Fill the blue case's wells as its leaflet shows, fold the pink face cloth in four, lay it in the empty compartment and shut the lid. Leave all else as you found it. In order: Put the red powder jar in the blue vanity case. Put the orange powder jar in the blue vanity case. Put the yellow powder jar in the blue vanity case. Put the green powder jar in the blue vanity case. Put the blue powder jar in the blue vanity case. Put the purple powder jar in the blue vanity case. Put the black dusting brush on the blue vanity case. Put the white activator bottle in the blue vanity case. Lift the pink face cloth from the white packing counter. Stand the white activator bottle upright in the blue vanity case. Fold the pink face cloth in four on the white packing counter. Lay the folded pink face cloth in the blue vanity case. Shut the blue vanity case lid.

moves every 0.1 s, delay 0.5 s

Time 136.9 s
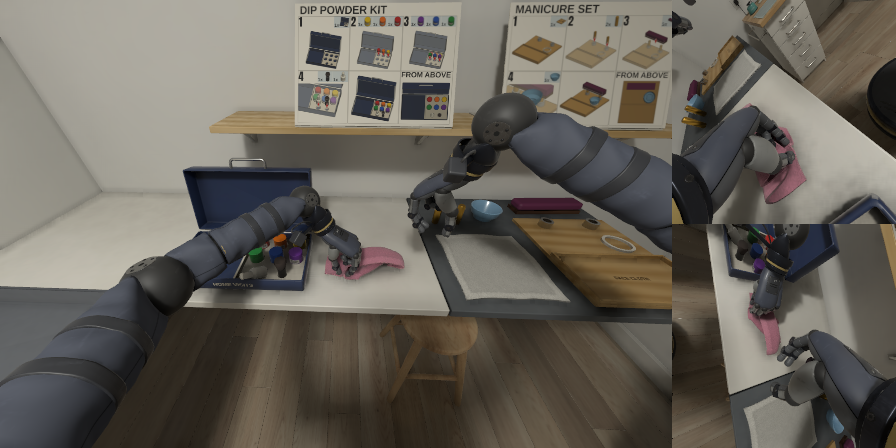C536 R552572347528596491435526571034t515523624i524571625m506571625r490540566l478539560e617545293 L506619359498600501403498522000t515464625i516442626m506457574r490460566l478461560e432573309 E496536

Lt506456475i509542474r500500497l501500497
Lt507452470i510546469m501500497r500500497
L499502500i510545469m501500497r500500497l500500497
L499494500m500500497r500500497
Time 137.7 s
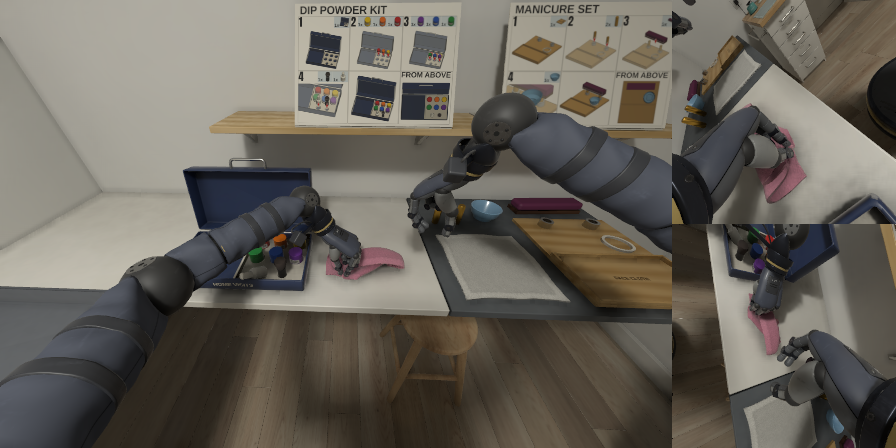C536 R552572347528596491435526571034t515523624i524571625m506571625r490540566l478539560e617545293 L506619359498600501403497522000t515460625i516445626m507457571r490460562l479461556e432573309 E496536

L505466506498490500500m500500497l500500498e502478503
L507467510497485500500t508456472m500499498l500499498
L508470512497482500500m500499498r499499499
L509472512497482499500m500499499
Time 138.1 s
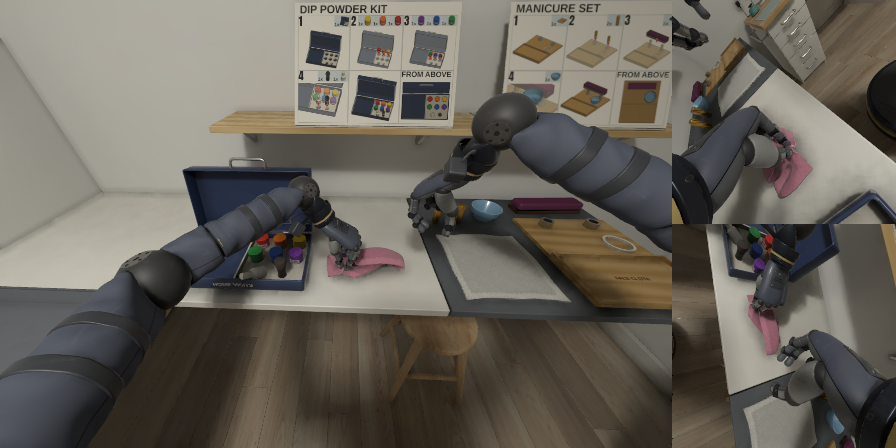C536 R552572347528596491435526571034t515523624i524571625m506571625r490540566l478539560e617545293 L506609359497600501402497521000t514458625i516444627m506457567r490460559l479460553e432568310 E496536

L509473512497482499500m500499499r499498499
L508473513497481499500
L509473513497481499500
L509473512497481499500
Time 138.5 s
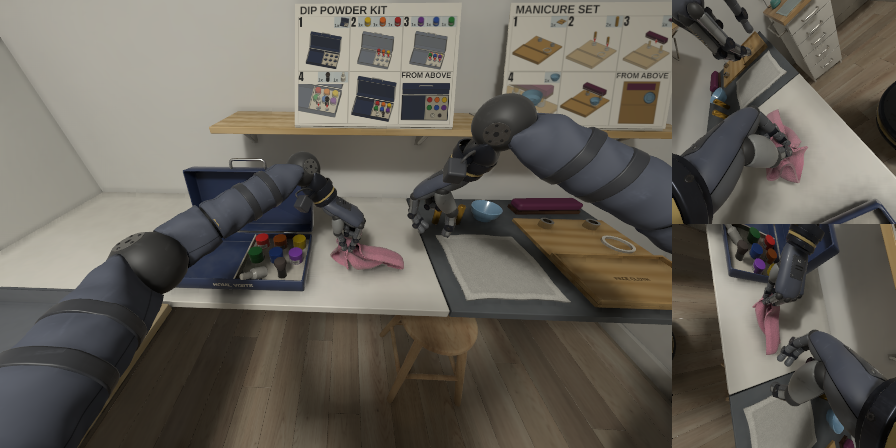C536 R552573347528596491435526571034t515523624i524571625m506571625r490540566l478539560e617545293 L509596363498600496400498501000t513457624i516444627m506456564r490459557l479459551e434560311 E496536

L508473512497481498500
L508472512497482498500
L508472513498482498500
L509473512498481498500e510478497
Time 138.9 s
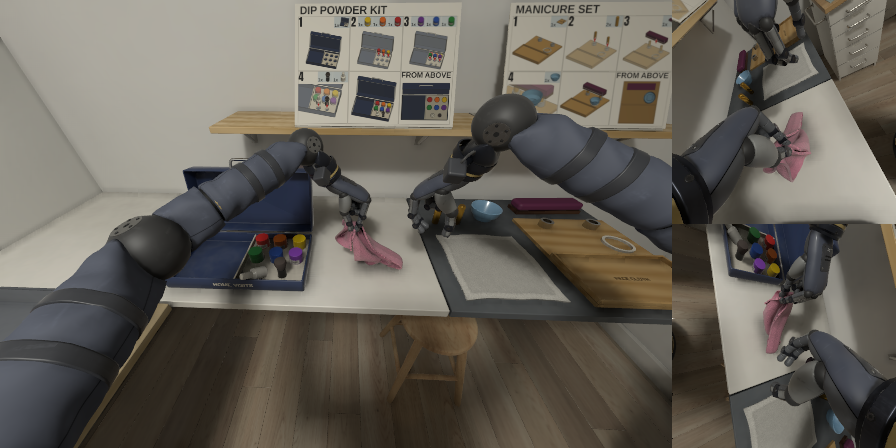C536 R552573347528596491435526571034t515523624i524571625m506571625r490540566l478539560e617545293 L513584368501600491404499474000t513457624i516444627m506455563r490457556l478459551e438553311 E496536

L508473512498481498500
L508473512498482497500
L507475511497482497500e514479495
L506478509495482496500e514480495
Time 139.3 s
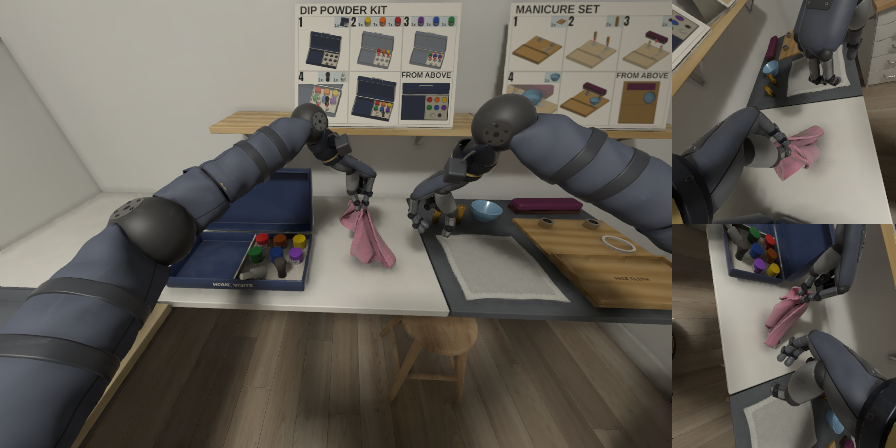C536 R552573347528596491435526571034t515523624i524571625m506571625r490540566l478539560e617545293 L517572374507599487414499448000t512456624i516444627m506455563r490457556l478459551e443546311 E496536

L504480508494483494500e511486496
L502485506493484493500
L500488505492485492500t510458473
L500490503492486491500
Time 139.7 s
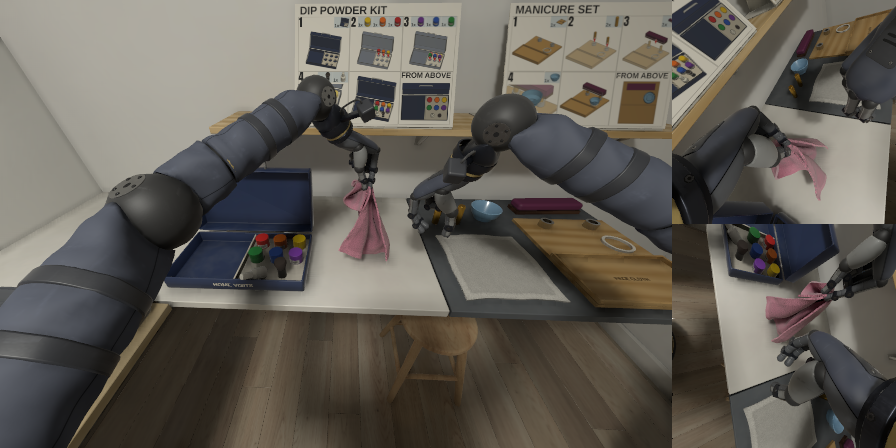C536 R552573347528596491435526571034t515523624i524571625m506571625r490540566l478539560e617545293 L520561379514598486432499427000t512456624i516444627m506455563r490457556l478459551e448536309 E496536

L500491502492486490500
L499492502493486489500
L499492502493486489500
L499492501493487489500
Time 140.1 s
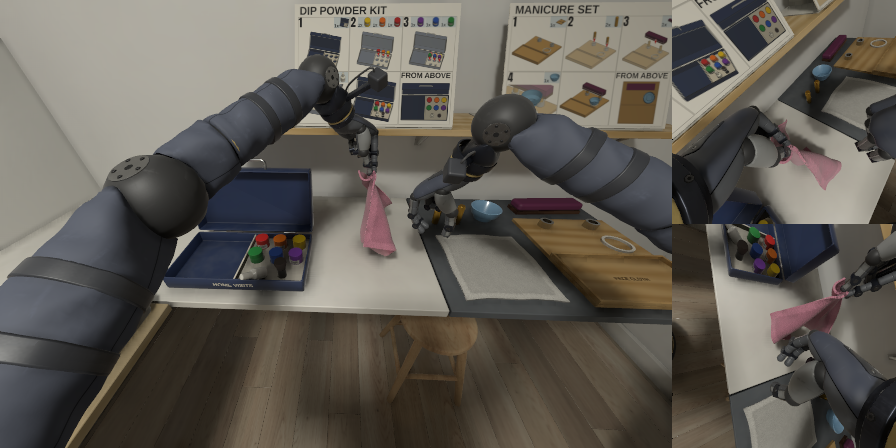C536 R552573347528596491435526571034t515523624i524571625m506571625r490540566l478539560e617545293 L522554381528594480452496413000t511456624i516444627m506455563r490457556l478459551e451532308 E496536

L499492501494487489500
L499492501495486488500
L500492501495485488500
L499492501495486488500
